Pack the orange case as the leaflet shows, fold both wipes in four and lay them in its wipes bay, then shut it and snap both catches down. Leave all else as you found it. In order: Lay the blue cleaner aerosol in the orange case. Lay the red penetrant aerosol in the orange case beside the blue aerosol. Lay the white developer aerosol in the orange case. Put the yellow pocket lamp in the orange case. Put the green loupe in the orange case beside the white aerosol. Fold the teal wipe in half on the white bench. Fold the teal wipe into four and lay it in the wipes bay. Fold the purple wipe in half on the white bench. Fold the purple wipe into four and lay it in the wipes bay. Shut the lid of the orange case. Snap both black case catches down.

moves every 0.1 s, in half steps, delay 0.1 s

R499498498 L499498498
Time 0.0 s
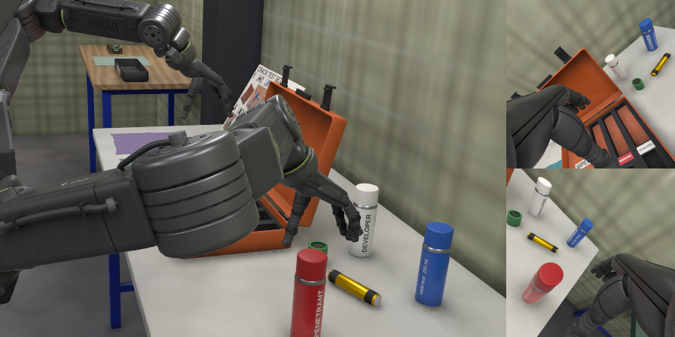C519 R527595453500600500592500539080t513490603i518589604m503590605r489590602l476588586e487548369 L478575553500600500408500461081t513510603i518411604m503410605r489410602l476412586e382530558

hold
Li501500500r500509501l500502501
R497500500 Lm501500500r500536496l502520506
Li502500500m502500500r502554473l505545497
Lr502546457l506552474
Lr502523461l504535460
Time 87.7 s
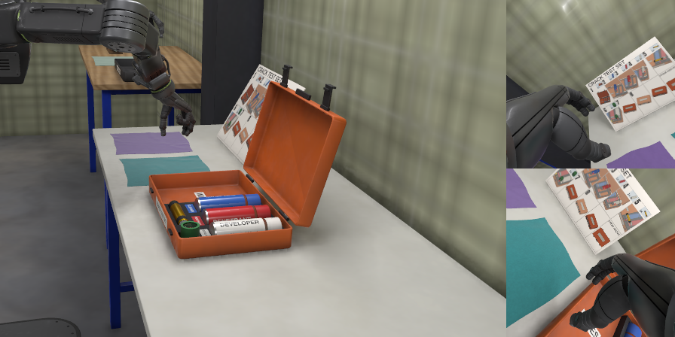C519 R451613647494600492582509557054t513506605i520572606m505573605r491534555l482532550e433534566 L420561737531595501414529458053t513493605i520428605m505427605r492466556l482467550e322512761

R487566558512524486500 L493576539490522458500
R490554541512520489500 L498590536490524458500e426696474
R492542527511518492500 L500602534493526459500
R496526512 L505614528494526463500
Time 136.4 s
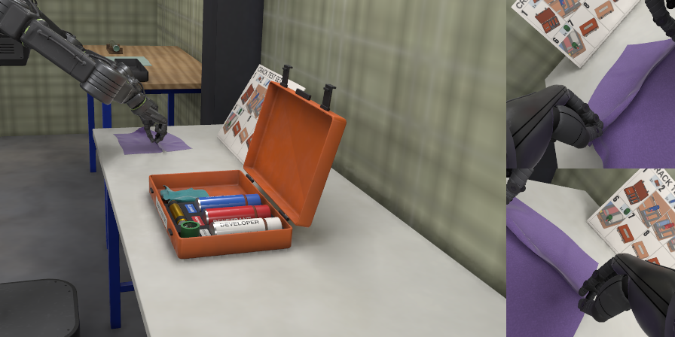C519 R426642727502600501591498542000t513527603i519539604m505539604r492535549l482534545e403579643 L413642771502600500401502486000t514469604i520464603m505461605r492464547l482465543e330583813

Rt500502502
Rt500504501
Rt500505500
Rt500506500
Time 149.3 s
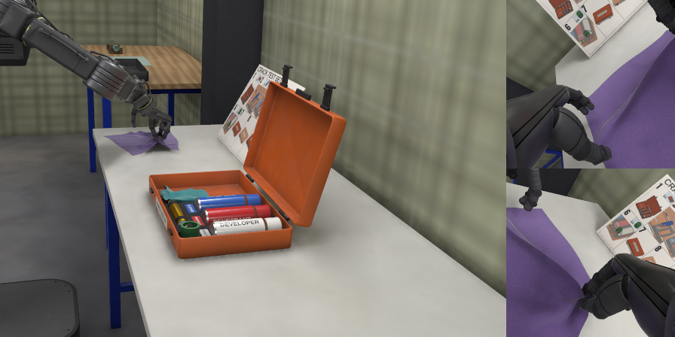C519 R429642732502600501583498556000t512527604i519536603m505538605r491536547l482535542e405577645 L409642773502600500404502471058t512496604i520425605m506425605r492466556l482467550e327585813

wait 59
L495502496t500502500i500498500m500498500
L493508493
L491512491
L491512491
L493508493
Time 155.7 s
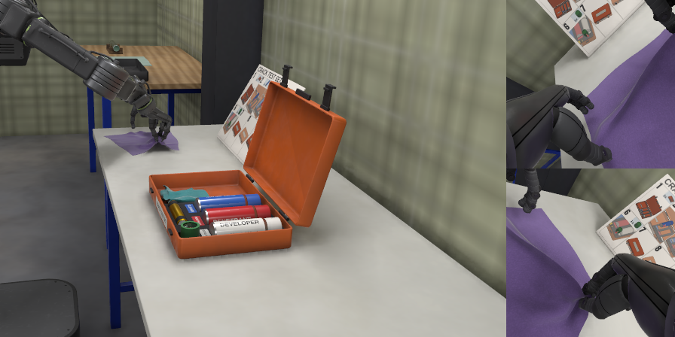C519 R429642732502600501583498556000t512527604i519536603m505538605r491536547l482535542e405577645 L408643772502600500404502471062t512498604i520423605m506424605r492466556l482467550e327585812

hold
hold
L499500498
hold
hold
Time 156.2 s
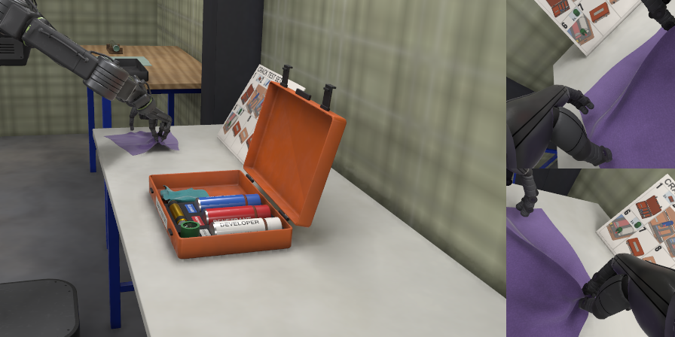C519 R429642732502600501583498556000t512527604i519536603m505538605r491536547l482535542e405577645 L408644772502600500404502471062t512498604i520423605m506423605r492466556l482467550e326586812

L499508498
L497518500
L497526500
L497528500
L499520498
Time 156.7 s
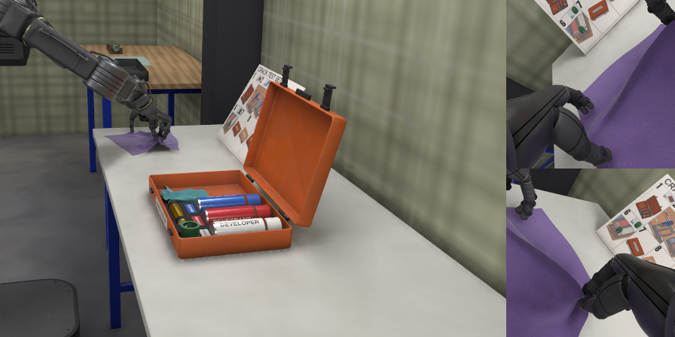C519 R429642732502600501583498556000t512527604i519536603m505538605r491536547l482535542e405577645 L408647772502600500404502471062t512498604i520423605m506423605r492466556l482467550e326587811

hold
Lt501500500
hold
hold
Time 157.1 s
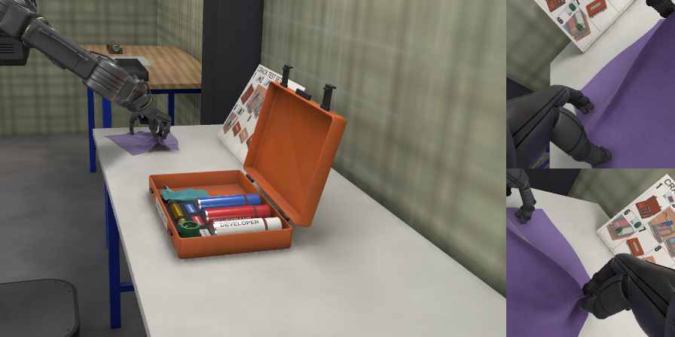C519 R429642731502600501583498556000t512527604i519536603m505538605r491536547l482535542e405577645 L408648772501600500404501471063t511499604i520423605m506424605r492466556l482467550e326588811

Lt501494500i500506500m500505500
hold
Lt501493500i500506500m500505500
Lt501493500i500506500m500505500
Lt501493500i500505500m500505500
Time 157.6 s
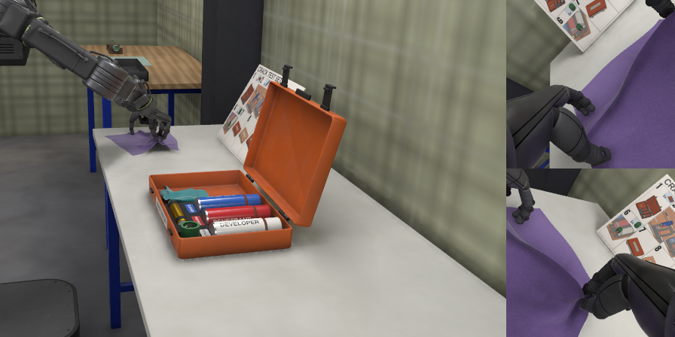C519 R429642731502600501583498556000t512527604i519536603m505538605r491536547l482535542e405577645 L408648772501600500404501471054t511496604i520430605m506428605r492466556l482467550e326588811

Lt501493500i500505500m500505500
Lt501493501i500505500m500505501
Lt501493501i500505500m500504501
L497506500t501493501i500505500m500504500
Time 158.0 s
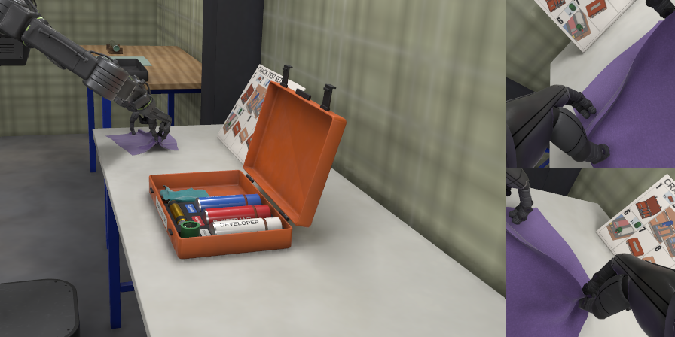C519 R429642731502600501583498556000t512527604i519536603m505538605r491536547l482535542e405577645 L408648772501600500404501471046t512493604i520435605m506434605r492466556l482467550e326588811

Li500505500m500505500
Li500505500m500505500
R500500500 Li500505500m500505500
Li500505500m500505500
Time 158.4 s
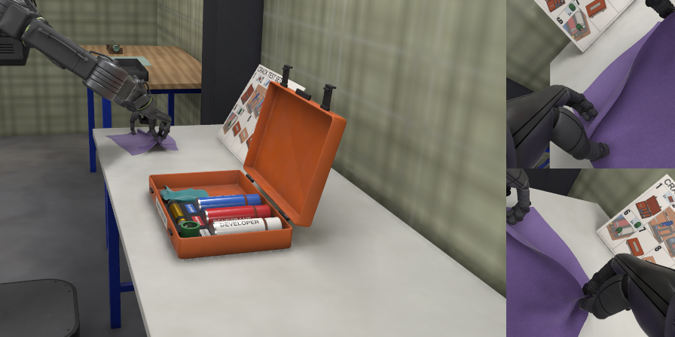C519 R429642731502600501583498556000t512527604i519536603m505538605r491536547l482535542e405577645 L408648772501600500404501471039t512492605i520441605m506439605r492466556l482467550e326588811

Li500505500m500505500
Lt501499500i500505500m500505500
Li500505500m500505500
Li500505500m500505500
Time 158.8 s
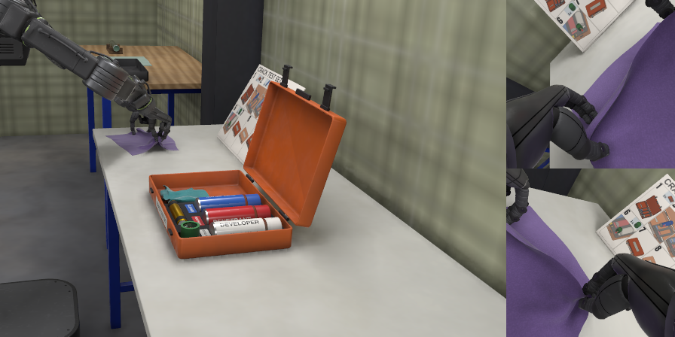C519 R429642731502600501583498556000t512527604i519536603m505538605r491536547l482535542e405577645 L408648772501600500404501471034t512492605i520447605m506445605r492466556l482467550e326588811

Li500505500m500505500
Li500505500m500505500
Li500505500m500505500
Li500505500m500505500
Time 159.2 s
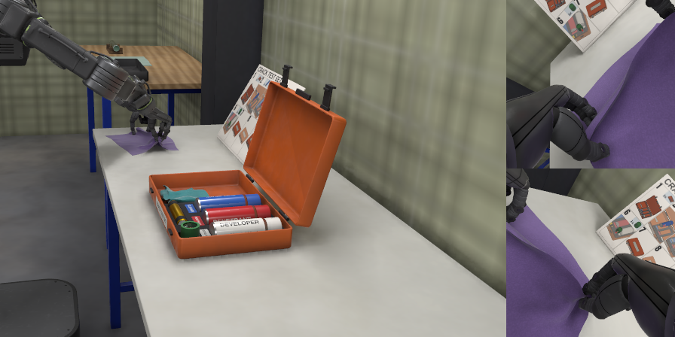C519 R429642732502600501583498556000t512527604i519536603m505538605r491536547l482535542e405577645 L408648772501600500404501471028t512493604i520453605m506451605r492466556l482467550e326588811

Li500505500m500505500
Li500505499m500505500
Li500505499m500505500
Lm500505500
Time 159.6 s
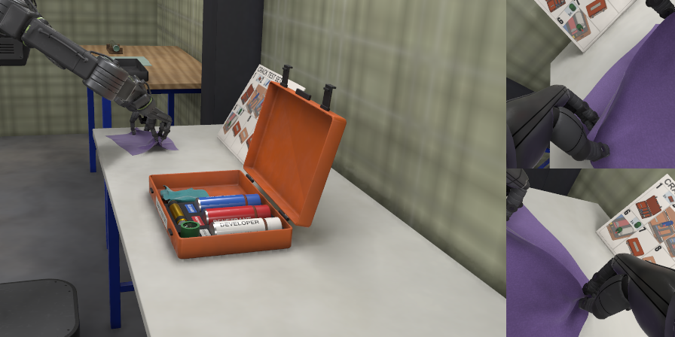C519 R429642731502600501583498556000t512527604i519536603m505538605r491536547l482535542e405577645 L408648772501600500404501471022t512493604i520459605m506457605r492466556l482467550e326588811

Lt501494500
Lt501484499i499503499m499503498r500500499l501500499
Lt502474496i497507497m499507496r500500497l501500498
Lt503468493i496510495m498510494
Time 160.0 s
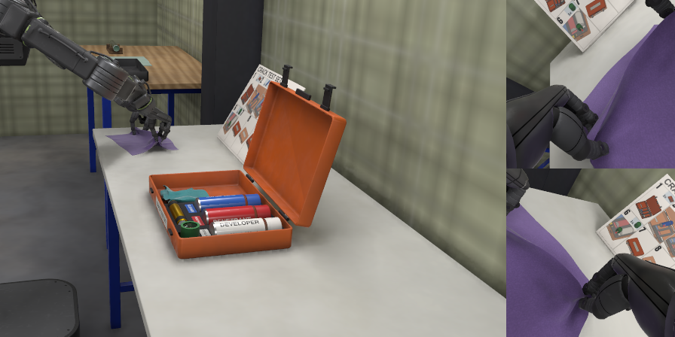C519 R429642731502600501583498556000t512527604i519536603m505538605r491536547l482535542e405577645 L408648772501600500404501471013t512488604i520463604m505462604r492466555l482467550e326588811

Lt503475493m498510495l501500498
Lt502480494i497507496m498508496r500500498l500500498
Lr500500498
Lr500500498l500500498
L499502498t502479493r500500498
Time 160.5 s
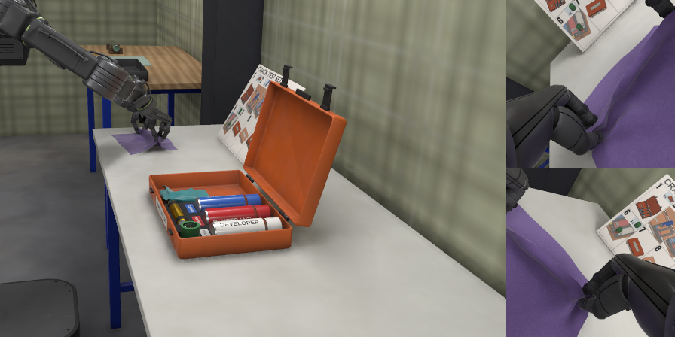C519 R429642732502600501583498556000t512527604i519536603m505538605r491536547l482535542e405577645 L408649772501600500404501471000t513475603i519465603m505465603r492466552l482467547e326588811

Lr500500498l500499498
Lr500500498
Lr500500498l500499498
Lr500499498
L497492500l500499499
L497478500l500499499
L499464498r499499499
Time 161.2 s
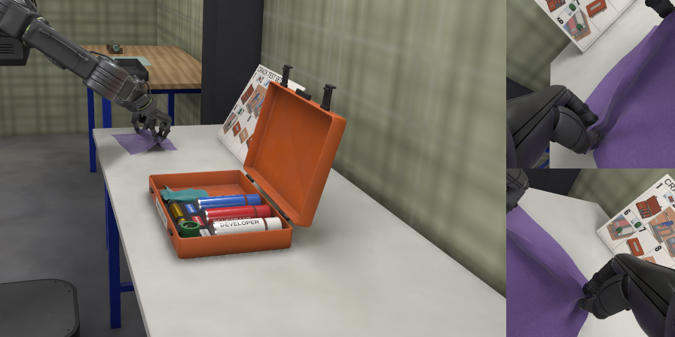C519 R429642732502600501583498556000t512527604i519536603m505538605r491536547l482535542e405577645 L408648772501600500404501471000t513474603i519465603m505465603r492466548l482466543e326588811

L499458498t502480492
L499466498r499499499
Lr500499499
L499490498
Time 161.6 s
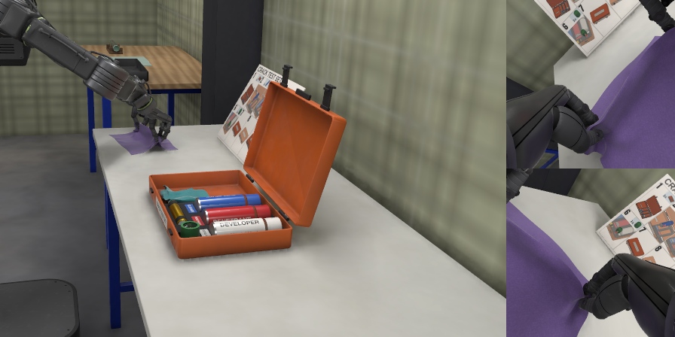C519 R429642732502600501583498556000t512527604i519536603m505538605r491536547l482535542e405577645 L408643772502600500404502471000t513474603i519465603m505466603r491465547l482465543e326586812

Lr500499500
hold
hold
R498474497500502500500 L504474502502502499500e509484509
